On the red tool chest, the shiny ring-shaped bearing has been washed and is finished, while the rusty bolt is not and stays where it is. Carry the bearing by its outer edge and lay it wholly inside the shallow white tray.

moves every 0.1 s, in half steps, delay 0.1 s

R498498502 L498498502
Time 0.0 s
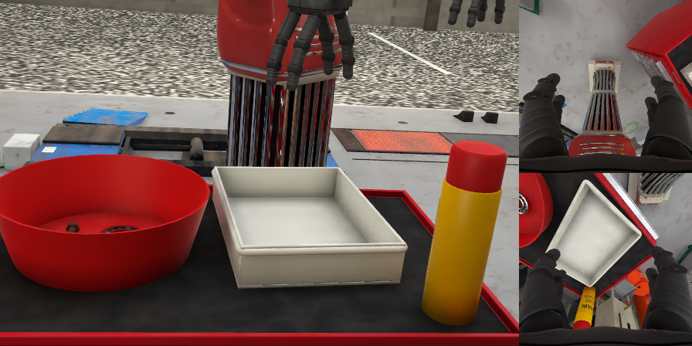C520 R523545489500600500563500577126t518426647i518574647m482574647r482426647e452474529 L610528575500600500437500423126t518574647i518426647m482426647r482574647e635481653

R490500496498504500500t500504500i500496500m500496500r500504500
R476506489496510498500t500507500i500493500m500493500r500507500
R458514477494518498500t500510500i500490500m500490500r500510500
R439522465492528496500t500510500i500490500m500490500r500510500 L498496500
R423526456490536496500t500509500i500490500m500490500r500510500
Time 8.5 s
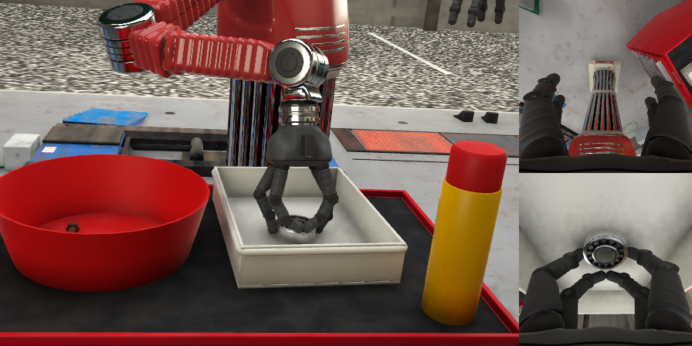C520 R522598466507595471597500523055t519465647i518536647m482507641r482493641e448542527 L610528575500600500437500423126t518574647i518426647m482426647r482574647e635481653

R500498502t500512498i500481497m500500501r500499500
Rt500503500i500495500m500501500r500500501
Rt500499500i500501500
Rr500500501
Ri500501500m500501500r500499500
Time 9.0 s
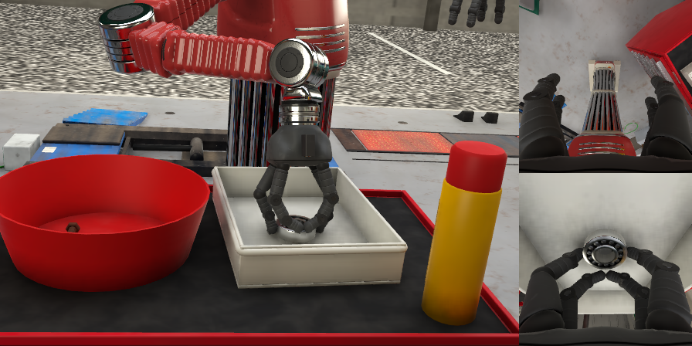C520 R522598466507595471597500523058t519463647i518537647m482508641r482492641e448542527 L610528575500600500437500423126t518574647i518426647m482426647r482574647e635481653

Rt500500499i500501500m500502500r500498500
Rt500497500i500504500m500504501r500496500
Rt500493500i500508500m500514503r500486503
Rt500490500i500513500m500523505r500477505
Rt500490499i500516499m500529504r500471504
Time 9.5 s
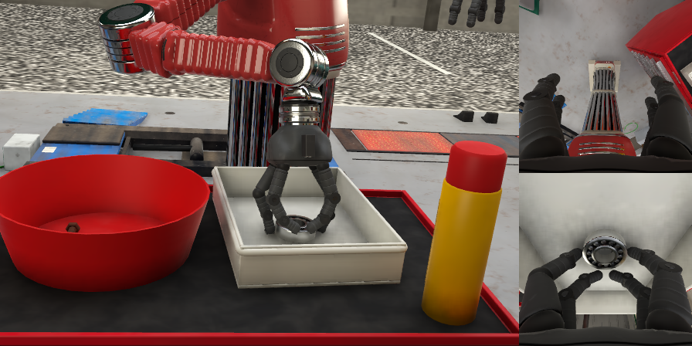C520 R522598466507595471597500523068t519458647i518541647m482516643r482484643e448542527 L610528575500600500437500423126t518574647i518426647m482426647r482574647e635481653

Rt500494500i500514499m500524503r500476503
Rt500499500i500507499
R498492500t500502500i500498500m500507500r500492500
R498476502t500503500i500494500m500503500
R498454506t500503500i500493501
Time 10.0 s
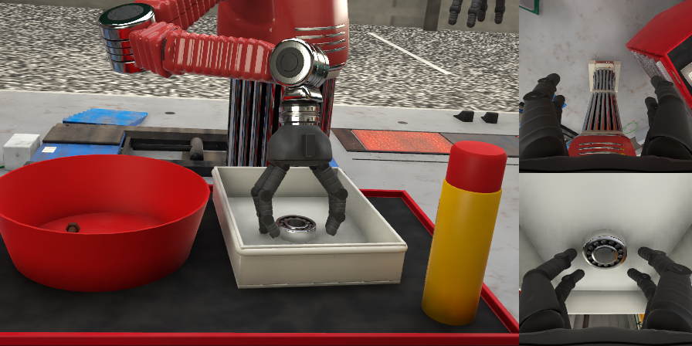C520 R522597467507595471597500523084t519452646i518553646m482544646r482456647e448542527 L610528575500600500437500423126t518574647i518426647m482426647r482574647e635481653

R494430514t500503500i500495500m500501500
R492414522i500496500
R491412530i500496500
R491420532
R493440526500500500500
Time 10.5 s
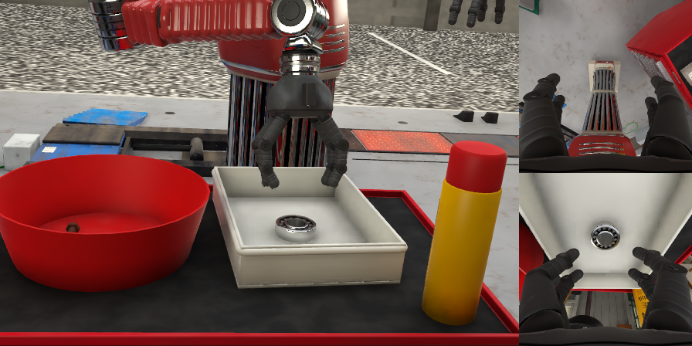C520 R520577472507595470597500523075t519455646i518546647m482545647r482455647e443531526 L610528575500600500437500423126t518574647i518426647m482426647r482574647e635481653

R496462516
hold
R498494502
hold
hold
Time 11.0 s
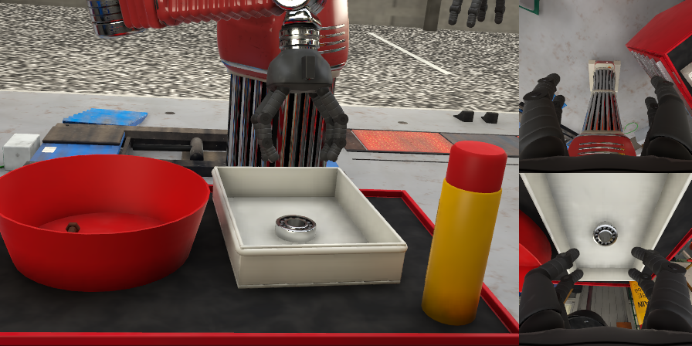C520 R520572474507595470597500523074t519455646i518545647m482545647r482455647e442528526 L610528575500600500437500423126t518574647i518426647m482426647r482574647e635481653

hold
hold
hold
hold
hold
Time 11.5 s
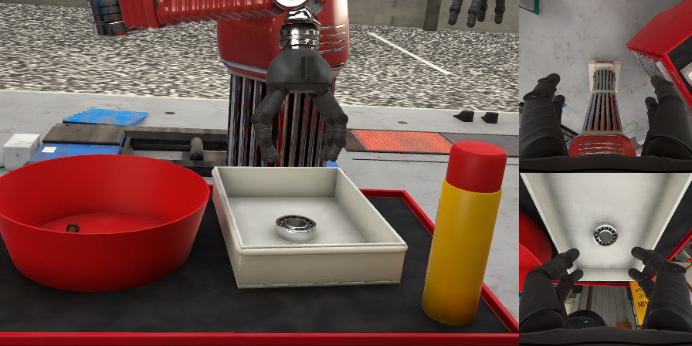C520 R520572474507595470597500523074t519455646i518545647m482545647r482455647e442528526 L610528575500600500437500423126t518574647i518426647m482426647r482574647e635481653

done
